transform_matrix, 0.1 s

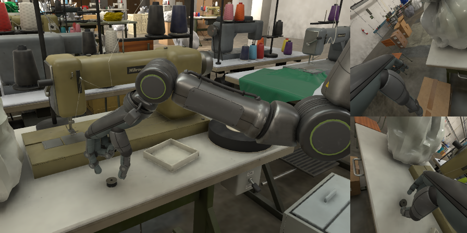R 634 -220 41, 0 0 -100, 100 -9 0, 26, tips 18 25 149, 18 86 149, 7 52 88, -12 48 79, -25 46 71. L 729 266 227, 0 0 -100, -100 0 0, 114, tips 18 13 147, 25 -124 148, 5 -124 149, -15 -125 145, -33 -123 122. Camera 372 301 403, 19 -91 -37, -98 -21 1
right matrix: 0.085 0.996 -0.001 0.634 0.996 -0.085 -0.003 -0.220 -0.003 0.000 -1.000 0.041; gripper: 0.026; thumb: 0.018 0.025 0.149; index: 0.018 0.086 0.149; middle: 0.007 0.052 0.088; ring: -0.012 0.048 0.079; little: -0.025 0.046 0.071
left matrix: 0.000 -1.000 -0.002 0.729 -1.000 0.000 0.001 0.266 -0.001 0.002 -1.000 0.227; gripper: 0.114; thumb: 0.018 0.013 0.147; index: 0.025 -0.124 0.148; middle: 0.005 -0.124 0.149; ring: -0.015 -0.125 0.145; little: -0.033 -0.123 0.122

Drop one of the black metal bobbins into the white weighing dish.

right matrix: 0.086 0.996 -0.001 0.633 0.996 -0.086 -0.003 -0.221 -0.003 -0.001 -1.000 0.034; thumb: 0.018 0.026 0.149; ring: -0.012 0.049 0.079
left matrix: 0.000 -1.000 -0.001 0.729 -1.000 0.000 0.001 0.266 -0.001 0.001 -1.000 0.226
